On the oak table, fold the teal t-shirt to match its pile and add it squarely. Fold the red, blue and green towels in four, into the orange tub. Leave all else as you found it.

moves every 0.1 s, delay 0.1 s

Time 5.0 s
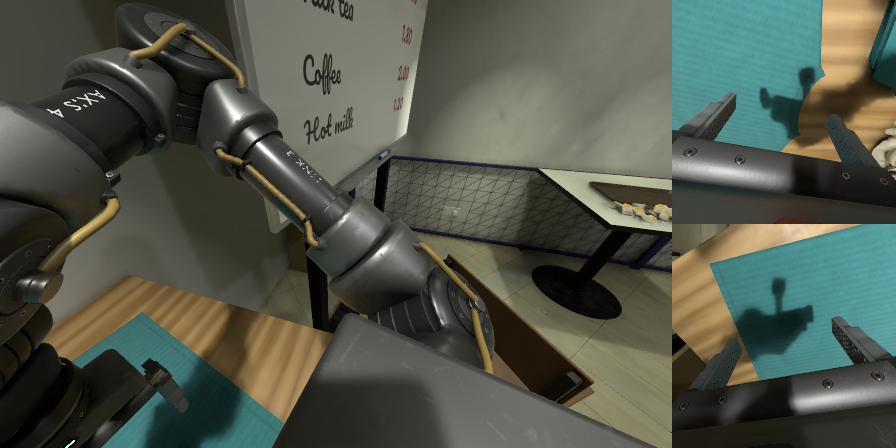C533 R441586264500600500458500409110e451501324 L364598164500600500458500409110e405507121 E434534

E456502
hold
hold
hold
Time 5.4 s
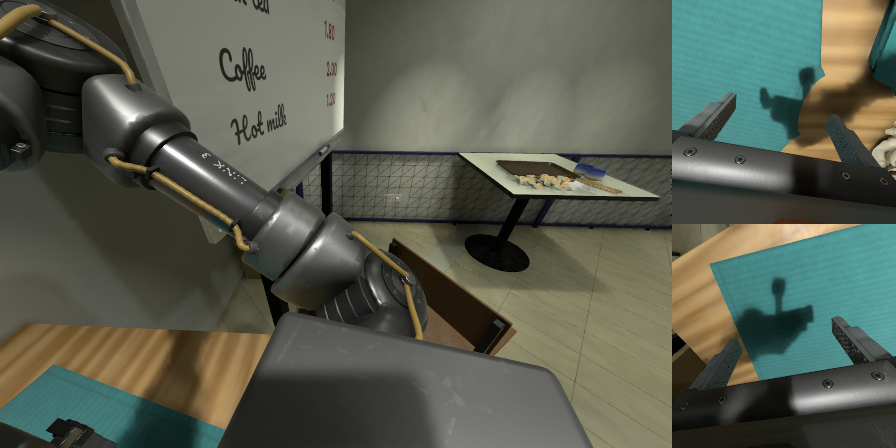C533 R435586252500600500477500403110e434501313 L380598139500600500477500403110e428507105 E423534

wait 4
E505502
E522505
E548511
E577517
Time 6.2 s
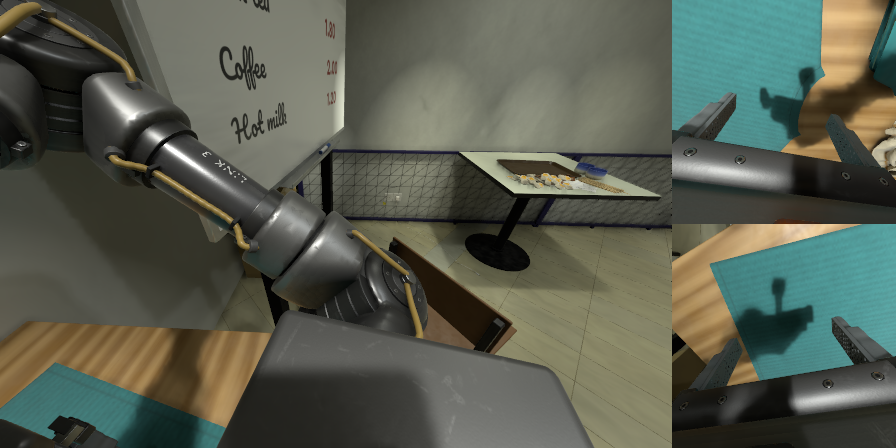C534 R436586254500600500475500403110e436500314 L378597142500600500475500403110e425507107 E424535

E606524
E629529
E648533
E660535
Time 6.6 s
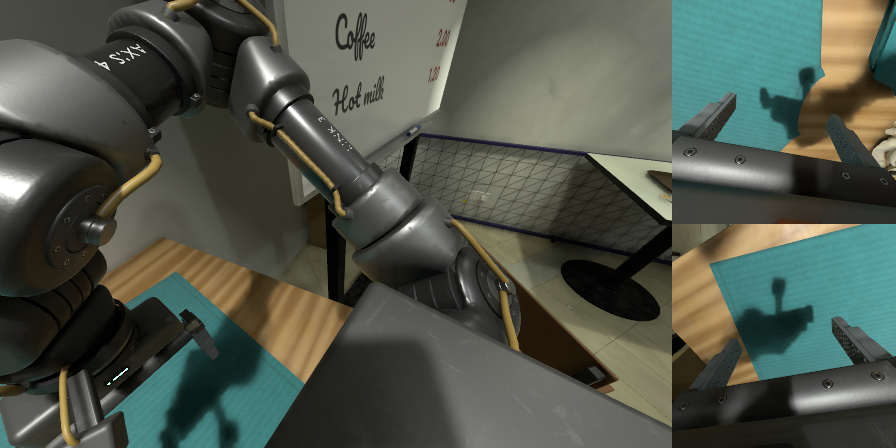C539 R450584277500600500439500421110e474499333 L352596197500600500439500421110e382505147 E448540

E665536
E663536
E654535
E639531
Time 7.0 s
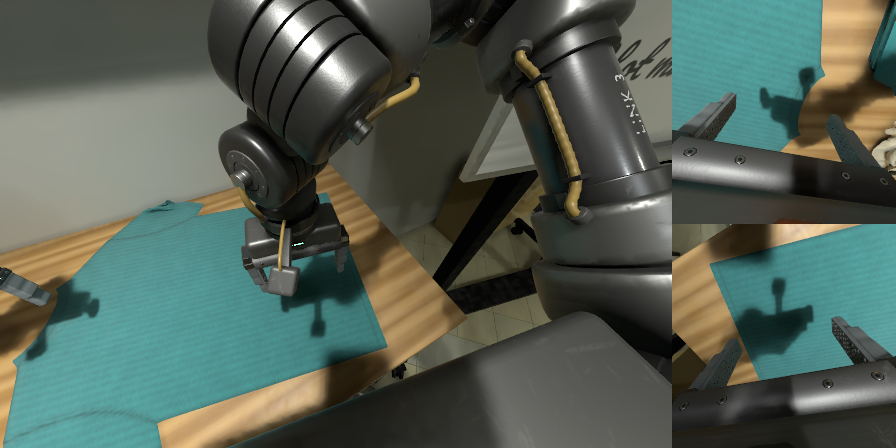C548 R492582300500600500402500480110e546496326 L365593302500600500402500480110e355502245 E488549

E617526
E590520
E559513
hold
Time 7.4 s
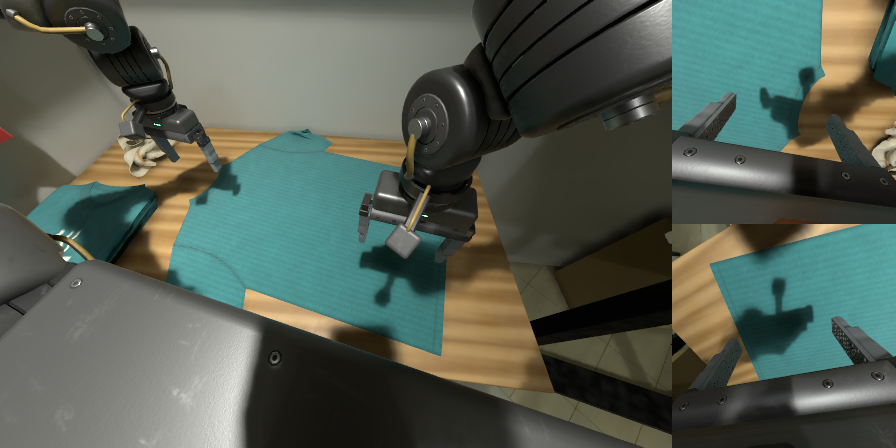C555 R527580295500600500406500534110e588494290 L421591364500600500406500534110e382501320 E520556

hold
hold
hold
hold
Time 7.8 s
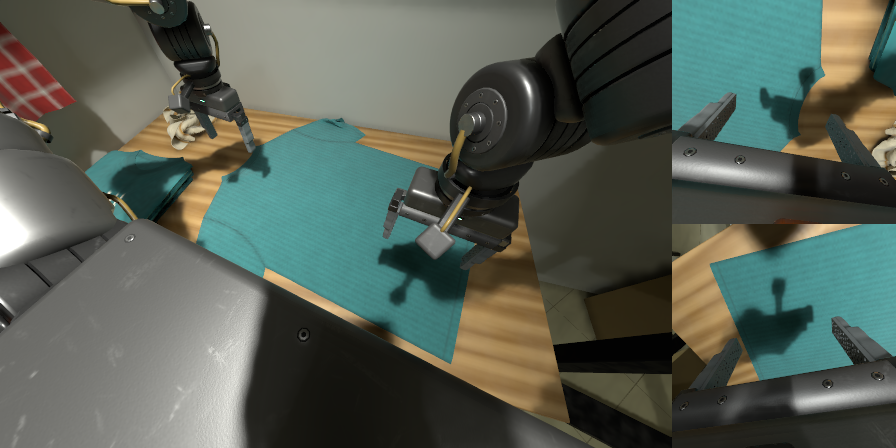C556 R533579292500600500410500544110e593494280 L435591372500600500410500544110e392500332 E526557

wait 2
E492495
E468482
E436464
E405446
